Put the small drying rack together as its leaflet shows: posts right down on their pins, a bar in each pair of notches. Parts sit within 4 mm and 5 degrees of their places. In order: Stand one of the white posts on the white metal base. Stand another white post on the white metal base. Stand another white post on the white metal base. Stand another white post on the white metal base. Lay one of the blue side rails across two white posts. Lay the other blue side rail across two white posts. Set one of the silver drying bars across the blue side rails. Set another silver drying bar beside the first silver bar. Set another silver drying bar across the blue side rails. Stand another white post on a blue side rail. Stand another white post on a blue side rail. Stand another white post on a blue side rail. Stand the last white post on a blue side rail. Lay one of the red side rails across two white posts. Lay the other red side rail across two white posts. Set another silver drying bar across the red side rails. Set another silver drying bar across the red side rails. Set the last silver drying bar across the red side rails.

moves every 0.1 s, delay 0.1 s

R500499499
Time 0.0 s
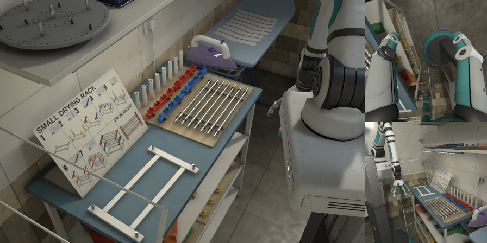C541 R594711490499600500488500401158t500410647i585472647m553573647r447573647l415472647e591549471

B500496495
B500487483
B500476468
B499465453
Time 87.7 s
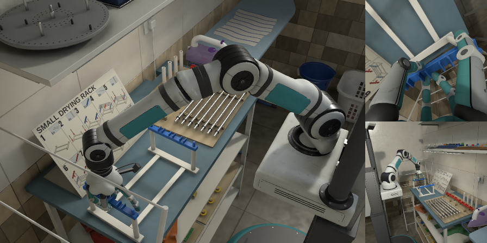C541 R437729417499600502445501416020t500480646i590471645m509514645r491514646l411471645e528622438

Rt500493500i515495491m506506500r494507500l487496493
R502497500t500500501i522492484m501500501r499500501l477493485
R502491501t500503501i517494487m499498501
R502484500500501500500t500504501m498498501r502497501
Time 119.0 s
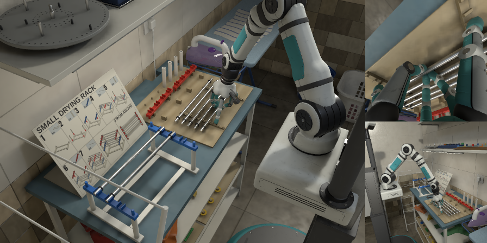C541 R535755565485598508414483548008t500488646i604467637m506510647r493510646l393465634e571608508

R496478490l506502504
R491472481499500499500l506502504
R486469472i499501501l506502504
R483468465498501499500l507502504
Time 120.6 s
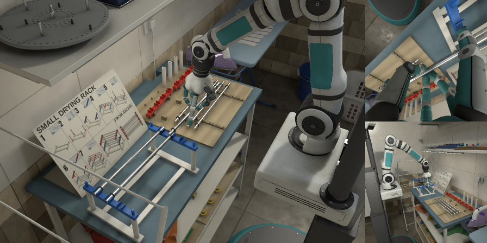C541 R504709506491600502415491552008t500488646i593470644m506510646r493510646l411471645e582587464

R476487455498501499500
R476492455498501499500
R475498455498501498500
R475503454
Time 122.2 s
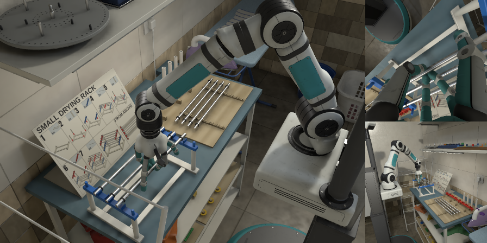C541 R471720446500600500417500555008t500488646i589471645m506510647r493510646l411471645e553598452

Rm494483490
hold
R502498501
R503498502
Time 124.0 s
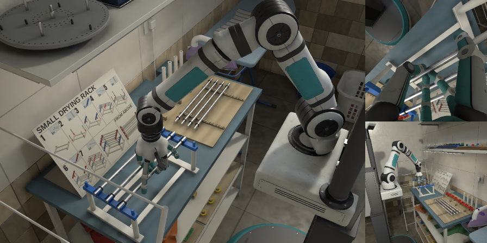C541 R470726447500600499417501556008t500487647i589471645m507509646r493509646l411471645e550599453

hold
hold
hold
hold
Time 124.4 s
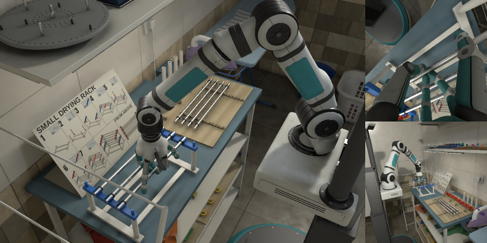C541 R470726447500600499417501556008t500487647i589471645m507509646r493509646l411471645e550599453

hold
hold
hold
Rt500520487m495483490r504486492
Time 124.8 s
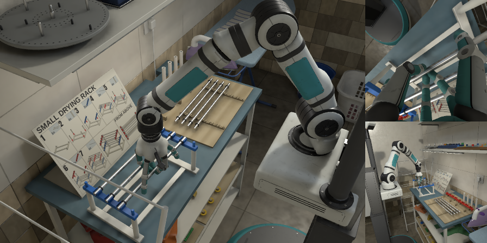C541 R470726447500600499417501556008t500487647i589471645m506509646r493509646l411471645e550599453

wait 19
Rm496483490r503486492
hold
hold
hold
hold
hold
hold
hold
hold
hold
Rt501521486r502486492
hold
hold
hold
hold
hold
hold
hold
hold
hold
hold
hold
hold
Rt501521486r501486493
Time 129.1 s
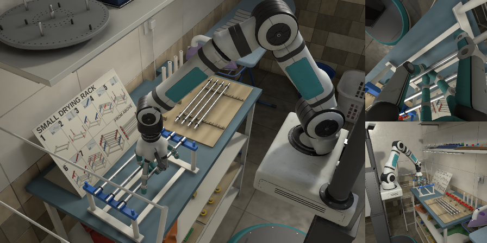C541 R470726447500600499417501556008t500487647i589471645m507509646r493509645l411471645e550599453

R502501501t501518488m496486492r502488494
R502501501t500508496m499494497r501495498
R502500500t500499500m501500500r500501500
Rm500501500
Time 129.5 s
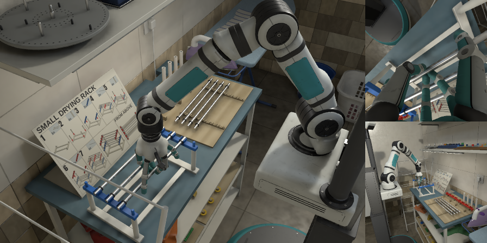C541 R470726447500600499417501556009t500486647i589471645m507510647r493510646l411471645e550599453

R502500501m501501500r499501500
Rt500500499
Rt500498499m501501499r498501499
Rt500496499m503503499r497503499
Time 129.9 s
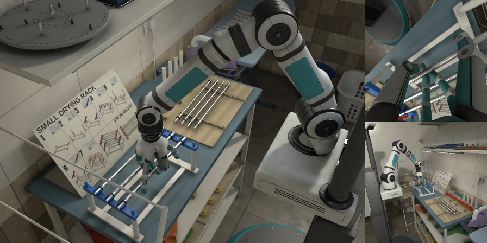C541 R471726447500600499417501556013t500484647i589471645m508511647r492511646l411471645e550599453

R501498500
R502492500t500498500i503499499l497499499
R502486501500499501500i513496493m501502501r499501501l487496493
R505481510501497501500i516495491l485495491
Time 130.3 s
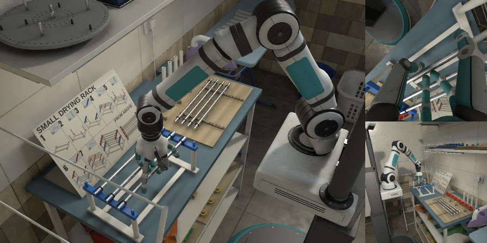C541 R471723447500600499417500555020t500481646i593470643m510514646r490514645l407470644e552598453

R508479522501495501500i515495490l488496492
R506485530501494501500i512496491r500500501l491497493
R502494531501494500500i509497493l491497493
R500499521501496500500l492497493
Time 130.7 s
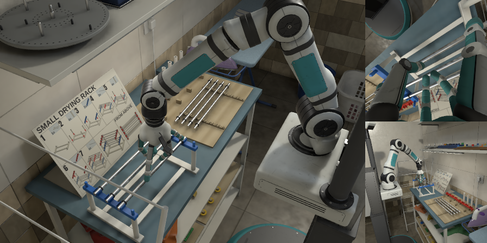C541 R472717458499600500412499548021t500481646i610464632m511515647r489514647l393465634e557596457

hold
R502499501i502500498
hold
hold
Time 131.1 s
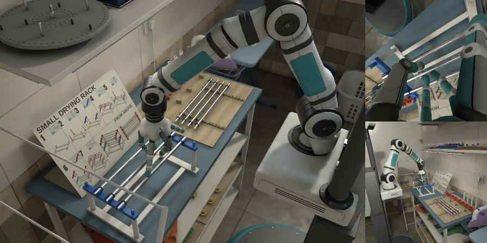C541 R472717460498600501412498547021t500481646i611464631m511515647r489514647l388463630e557596457

Rt500493503i500500499m504506503r496506503l502501502
Rt500472508i492502506m517523507r484523507l510503508
Rt500452506i483505512m531543505r469543505l519506514
Rt500441499i479507512m537550498r463551498l524508515
Rt500454493i485505507m529539493r471540493l519506510
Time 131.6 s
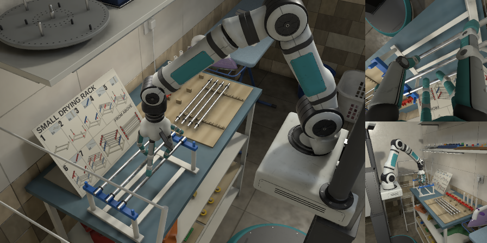C541 R472717460498600501412498547089t500446654i597468642m531542654r470542654l399467639e557596457

Rt500472493m516522493
hold
hold
hold
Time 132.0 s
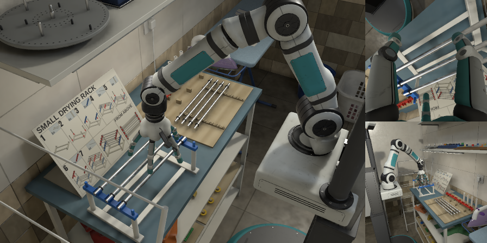C541 R472717460498600501412498547158t500409647i585472646m552572647r447572647l414472646e557596457

R501498509t500503500i499500500m500500499r500499500l502501500
R501498519501500501500t500506500i495502500m498497499r503496500l505502500
R501499527502501501500t500509500i492503500m496494500r505494500l508503500
R501499530t500510500i490503500m494492500r506492500l509503500
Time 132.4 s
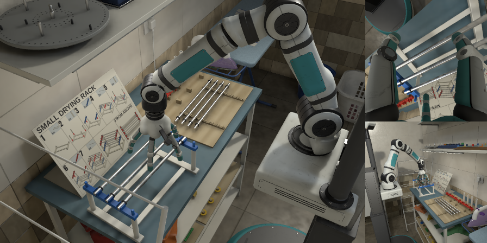C541 R472717466498600502412497547157t500413647i582473647m551570647r449570647l418473647e557596459

R501499534502500501500t500510500i490503500m494492500r506492500l510503500
R501499536503500501500t500508500i490503500m494491500r506491500l510503500
R501498537503501501500t500506500i490503500m494491500r506491500l511503500
R501498537t500505500i489503500m493491500r506491500l511504500
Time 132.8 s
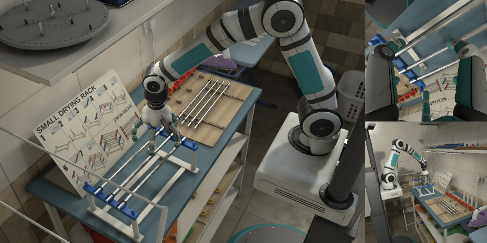C541 R472717481497600505412495548133t500425647i570477647m544560647r456560647l430477647e556596464

R501499537502500501500t500506500i489504500m493491500r507491500l511504500
R502499537503500501500t500507500i489504500m493491500r507491500l511504500
R501499537503501501500t500508500i489504500m493491500r507491500l511504500
R501499537502501501500t500508500i489504500m493491500r507491500l511504500
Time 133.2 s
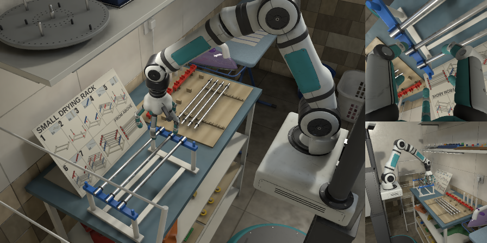C541 R472717497496600508413492548110t500433647i558481647m536549647r464549647l443482647e555597469

R501499537502500501500t500508500i489504500m493490500r507491500l512504500
R501498537503500501500t500509500i489504500m493490500r507490500l511503500
R502499537503501501500t500509500i488503500m493490500r507490500l511503500
R501499537503501501500t500509500i488503500m493490500r507490500l511503500
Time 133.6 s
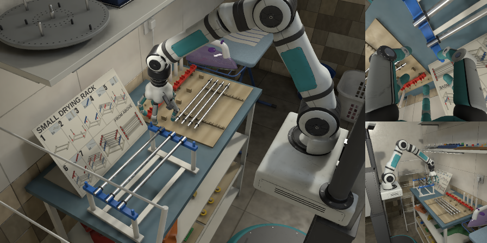C541 R472717513495599511413490548086t500443647i545486647m528538647r472539647l456486647e554599474

R501499537502500501500t500510500i488503500m493490500r507490500l511504500
R501499537502500501500t500511500i489504500m493490500r507490500l511504500
R502499537503501502500t500511500i489504500m493490500r507490500l512504500
R502499537t500511500i490504500m493491500r507490500l510503500
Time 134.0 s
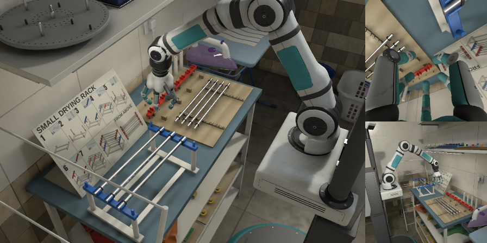C541 R472717530494599514414487549059t500455647i532490647m520527647r480528647l468490647e553602481

R501499537503500501500t500511500i494502500m496495500r504495500l505502500
R501500537503500501500t500512499i496501499m497496499r503496499l504501499
R501499537503501501500t500512499
R501499536502501501500t500503499i495502498m497495498r503495498l505502498
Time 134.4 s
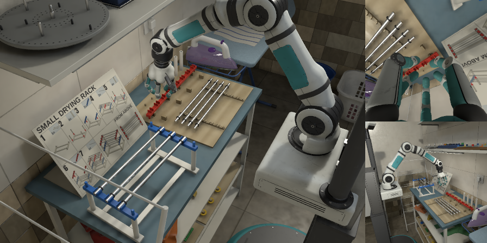C541 R472717546492598518414484549038t500469647i524492647m515520647r485520647l476492647e551606487

R501499536502500501500t500506496i487504494m492489494r508489494l513504494
R501499537503500501500t500502500i500500501m500500501r500500501l500500501
R501499537503501501500t500502500i499500500m499499500r501499500l501500500
R501500537503501502500t500507498i493502496m495494496r505494496l507502496
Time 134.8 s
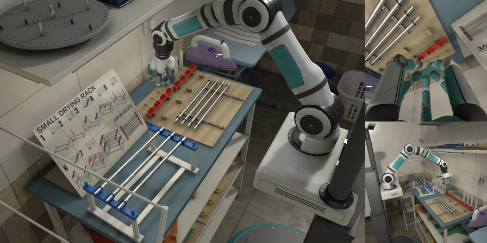C541 R472717563491597521415482549025t500475645i518494644m511515645r489515645l482494644e549611494

R501500536t500499501i504499501m503504501r498504501l496499501
R501499536502500501500t500499501i502499501m502502501r498502501l498499501
R501499537503500501500t500497503i508498504m506507504r495507504l492497504
R501500536503500501500t500500501i504499502m503504502r497504502
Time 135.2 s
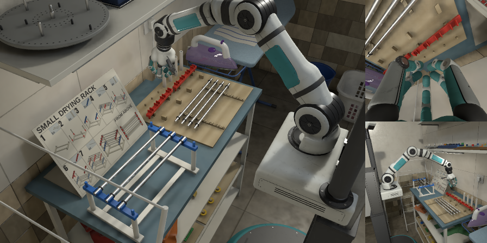C541 R472717579490597524415479549027t500476646i519494645m512516645r488516645l481494645e547617502

R501501536503501501500
R501502536503501501500
R501505535
R501508532502500502500
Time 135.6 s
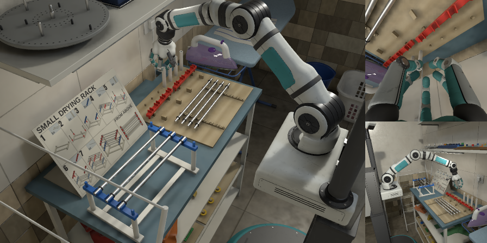C541 R472718596489596527416477549032t500476647i522493646m514519647r486519647l477492646e546627510

R501511527
R501512520502500501500
R501513511
R500511504
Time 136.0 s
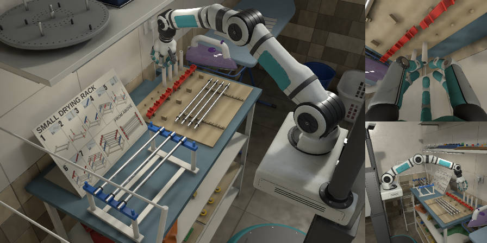C541 R472724607488595529416475548032t500476647i522493646m514519647r486519647l477492646e545635515

R500505501
hold
hold
hold
hold
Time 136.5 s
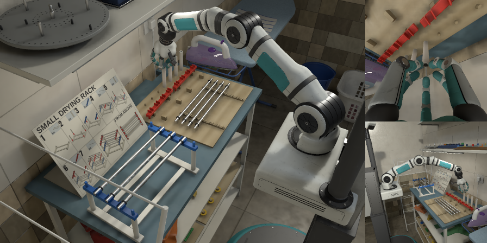C541 R472726607488595529416474548032t500476647i522493646m514519647r486519647l477492646e544636516

hold
R501499498
hold
hold
R501499499
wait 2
R501508500501500500500
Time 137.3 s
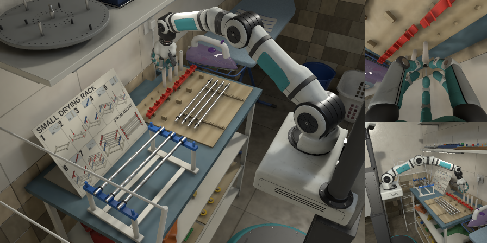C541 R472726607488595529416474548032t500476647i522493646m514519647r486519647l477492646e544636516

R501518501
R501524501501500501500
R501523501t500502500i499500500m499499500r501498500l501501500
R502519500t500505500i496501500m497496500r503496500l504502500
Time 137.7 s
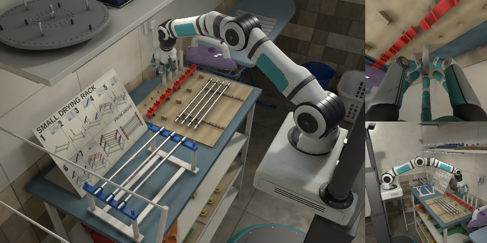C541 R472736608487594530416473548031t500476647i522493646m514519647r486519647l477492646e543640517

R501515499500500500500t500505500
R501507499t500505500i496501500m497496500r503495500l505501500
Rt500505500i495501500m497496500r503495500l505501500
R501499499t500505500i496502500m497496500r503495500l505501500
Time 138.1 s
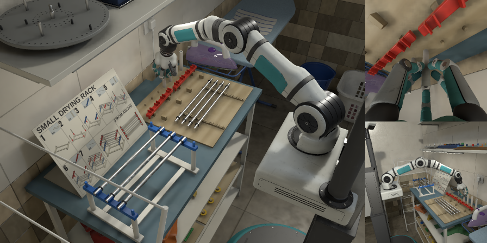C541 R472740608487594530416473548020t500482647i518494647m511515647r489514647l482494647e543642518

Rt500505500i495502500m497496500r504495500l505502500
Rt500500499i495502500m497495500r501499499l505502500
Ri495502500m499499500l505502500
R501498499t500506497i495502497m496494496r505492495l505502497
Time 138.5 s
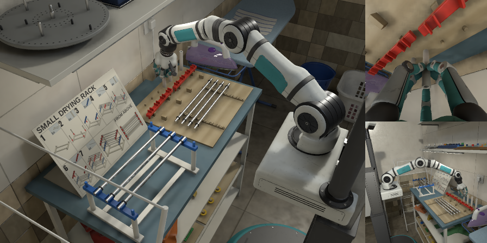C541 R472740607487594530416473548017t500484647i514495648m509513648r490514648l486495648e543642518

R501492499t500513495i486504491m491487491r511485491l514505491
R501485499t500518491i478507484m486480484r516478484l522507484
R500480497t500518490i477508483m485479483r516477482l523508483
R499477491500499500500t500517489
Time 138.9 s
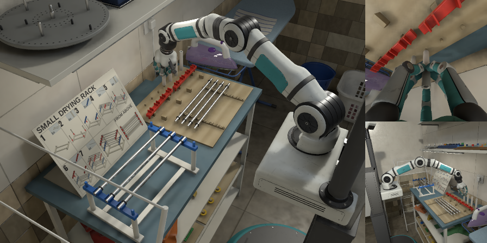C541 R472735607487594530416473548012t500486647i513496646m508511647r493512647l487496646e543639517

R495479474500498499500i478508485m486480484r514478483l522507484
R490480458499497499500i479508485
R488483449499496499500
R489485447499495498500
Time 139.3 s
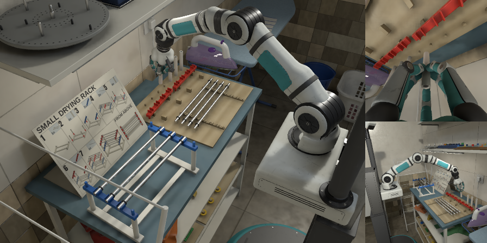C541 R468727591487595529414474544012t500486646i513496646m508511647r493512647l487496646e544626508

R489487447498495498500
R488488447498495498500
R487488447499495499500
R487488448499495499500t500518489m487480484r513477482l521507485
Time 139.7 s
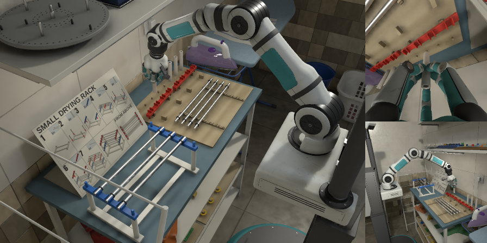C541 R462722568487595527410477538012t500486646i513496646m508511647r493512647l487496646e544616496

R488488448498496499500
R488488448498496499500
R487489448498495499500
R486489448498495499500
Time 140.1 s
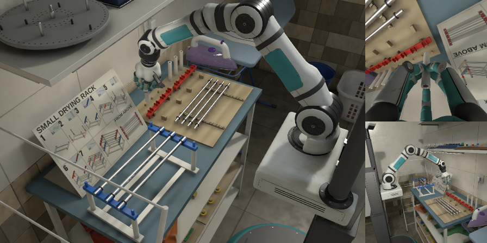C541 R456717544487596524407479532012t500486646i513496646m508511646r492512647l487496646e544610485

R486489448498495499500
R486489449499495499500
R486489449499495499500
R485490449498496499500
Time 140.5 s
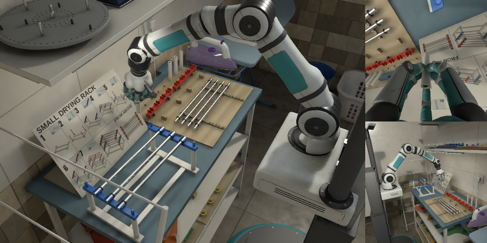C541 R449712521487597522405481525012t500486646i513496646m508511646r492512647l487496646e543607476

R485490449498496500500t500519488i480508486l521507486
R485490449498495500500
R485490449499495499500
R485490449499495499500
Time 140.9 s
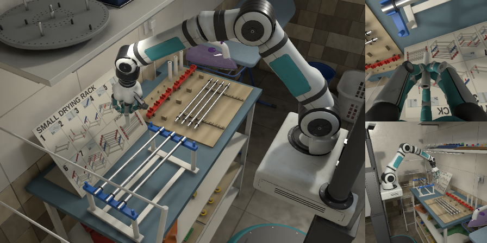C541 R441708498486597519403483519012t500486646i513496646m508511646r492512647l487496646e542606467

R484491449498495500500m488480485r513476482
R484491449498495500500
R484490449499495500500
R484491449499496500500
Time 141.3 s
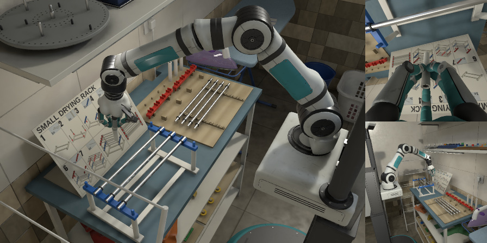C541 R433705475485597517402483512011t500486646i513496646m508511646r492512647l487495646e538608459

R485491449498496500500
R484491449498495500500
R484492449498495500500
R484492450499495500500
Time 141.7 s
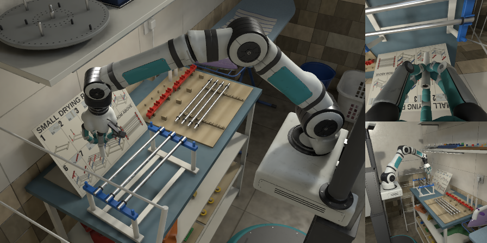C541 R425702453485598514401484505011t500486646i513496646m508511646r492512647l487495646e533613451

R484493452499495500500t500520487i481508487r512476482l520507486
R486495455499496500500
R490499464499497500500
R493501474499497500500
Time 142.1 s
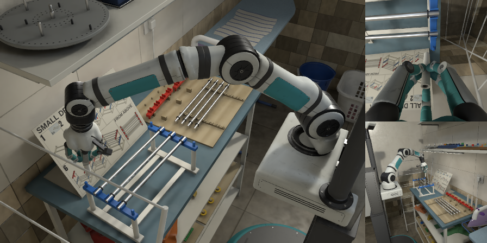C541 R419700433485598512401485499011t500486646i513496646m508511646r492512647l487495646e528621443

R497501487
hold
hold
hold
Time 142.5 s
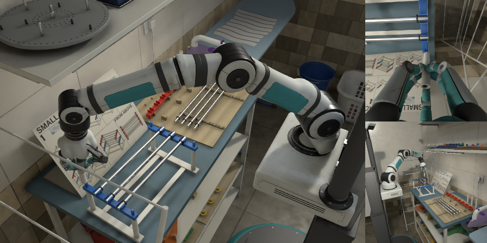C541 R417701430485598511401485498011t500486646i513496646m508511646r492512647l487495646e526623442

Rt501520486i481507487m489480485r512475481l519508487
hold
R502499501
R502498502
hold
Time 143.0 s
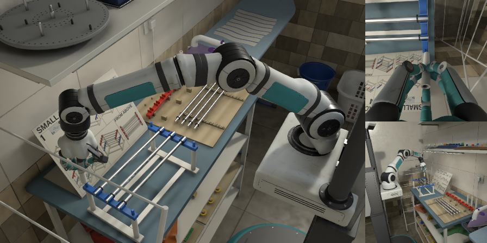C541 R417701430485598511401485498011t500486646i513496646m508511646r492511647l487496646e527623442

hold
hold
R502500501
R502501502501500500500
R502502502502500500500
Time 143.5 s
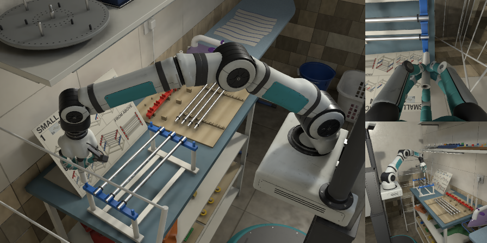C541 R418701430485598512401485498011t500486646i513496646m508511646r492511647l487496646e526623442

R502502501
R502503501501500501500
R502504501t501521486i482507488m490480486r513475481
R502505500
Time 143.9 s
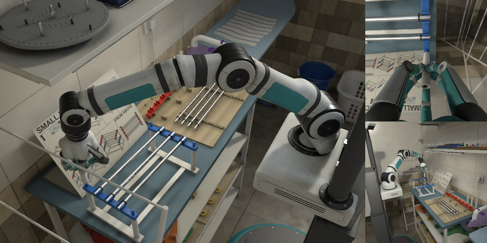C541 R418703431484598514401484498011t500486646i513496646m508511646r492511647l487496646e527623442

R502508500
R502509501
R502508501
R501506501500500500500
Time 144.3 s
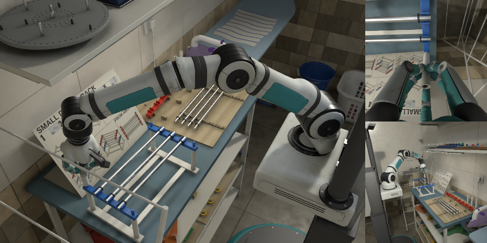C541 R418707431484598514401484498011t500486646i513496646m508511646r492512647l487496646e526624442

R501505500
R502503500t501522485r513474480l519507488
hold
hold
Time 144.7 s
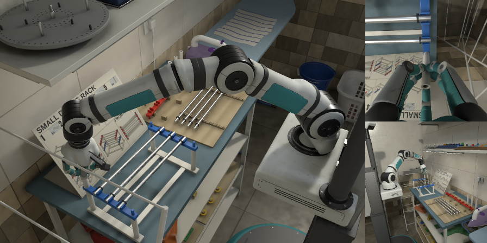C541 R418708431484598514401484498011t500487646i513496646m508511646r492512647l487496646e526624442

hold
Rt500511494i491504495m495489494r507486492l510504495
R502500501t500500501i499500500m500499500r500499500l501500500
Rt500499500i501500500m500501500r500501500l499500500
hold
Rt500500499i501500499m500500499r500500499l499500499
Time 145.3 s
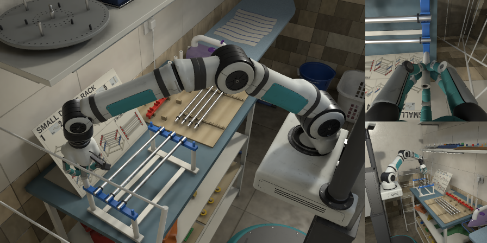C541 R418708431484598514401484498015t500485647i514495647m509513647r491514648l485495647e526624442

Rt500499499m501500499r499500499
R502499500t500495499i505498499m504504499r497503499l495498499
Rt500490500i509497500m506507500r494507499l491497500
Rl492498500
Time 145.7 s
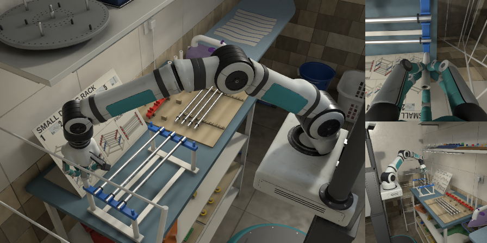C541 R418709431484598514401485498023t500480646i518494646m511516646r489516646l482494646e526624442

R501497501t500496501i505498501r497504500l495499501
R501491501m501501500
R502486501
R502482500
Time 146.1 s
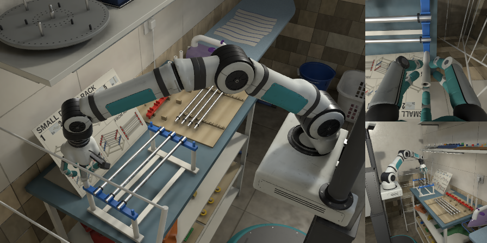C541 R418706431484598514401485498033t500476647i523492647m514520647r486520646l477493647e526623442

R502480500
R504480503
R508480507500501501500
R518481518501503501500
